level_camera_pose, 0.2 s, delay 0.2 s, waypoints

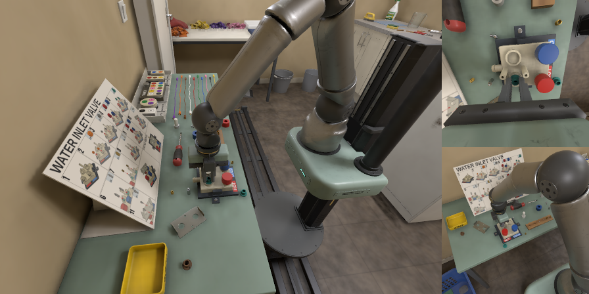R -25 501 410, 0 100 -1, 99 0 12, 14. Base. Camera 1379, 2 67 74, 100 -3 0
R494625352500600499599500512014 B500500500

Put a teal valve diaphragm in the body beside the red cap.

R494626352500600499599500512010 B500499500
